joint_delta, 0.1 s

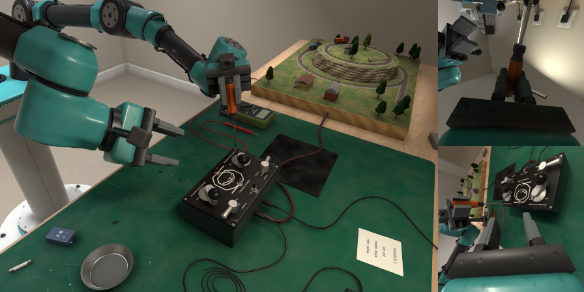R joints -1 63 37 37 47 156, 927 -160 149, 56 66 -50, 25 -71 -66, 44. L joints -4 77 36 -97 -50 57, 962 -5 200, 51 -86 -4, 85 50 16, 17. Camera 1196 -489 465, -37 71 -60, 87 49 4

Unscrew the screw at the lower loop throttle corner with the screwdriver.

R500500500502500498500 L508535423452463553483
